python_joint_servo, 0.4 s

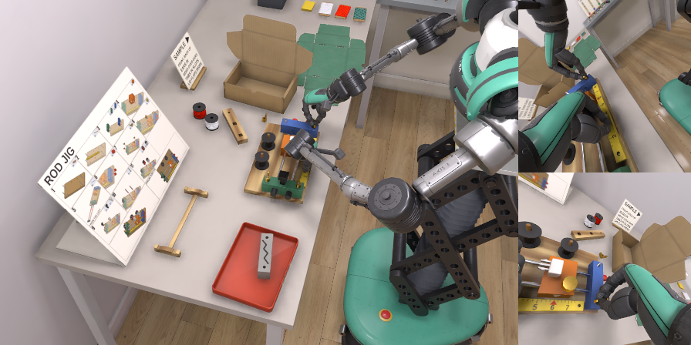R joints 30 34 -60 107 5 -87 83, 440 -126 77, -1 0 -100, 91 -42 -1, 0, tips 11 39 123, 22 46 123, 6 56 126, -10 43 56, -22 42 51. L joints 46 33 -71 82 86 -54 -58, 428 40 45, 0 -1 -100, 1 100 -1, 0, tips 12 -42 124, 17 -51 125, 6 -43 68, -10 -41 61, -22 -40 55. Torso joints 378. Base. Camera 336 1060 1157, 15 -65 -75, -97 -23 1
right.servo_j([0.516, 0.595, -1.045, 1.866, 0.085, -1.527, 1.444])
right.gripper.move(0.000)
right.move_thumb(0.011, 0.039, 0.123)
right.move_index(0.022, 0.046, 0.123)
right.move_middle(0.006, 0.056, 0.126)
right.move_ring(-0.010, 0.043, 0.056)
right.move_little(-0.022, 0.042, 0.051)
left.servo_j([0.807, 0.578, -1.236, 1.428, 1.505, -0.934, -1.012])
left.gripper.move(0.000)
left.move_thumb(0.012, -0.042, 0.124)
left.move_index(0.017, -0.051, 0.125)
left.move_middle(0.006, -0.043, 0.068)
left.move_ring(-0.010, -0.041, 0.061)
left.move_little(-0.022, -0.040, 0.055)
torso.move(0.378)
base.move(0.000, 0.000, 0.000)

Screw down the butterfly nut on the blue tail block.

right.servo_j([0.515, 0.593, -1.046, 1.863, 0.081, -1.527, 1.449])
right.gripper.move(0.002)
right.move_thumb(0.011, 0.036, 0.123)
right.move_index(0.022, 0.049, 0.123)
right.move_middle(0.006, 0.058, 0.126)
right.move_little(-0.021, 0.042, 0.051)
left.servo_j([0.807, 0.577, -1.236, 1.426, 1.505, -0.934, -1.013])
left.move_thumb(0.015, -0.048, 0.123)
left.move_index(0.018, -0.047, 0.124)
left.move_middle(0.006, -0.044, 0.068)
left.move_little(-0.021, -0.040, 0.055)
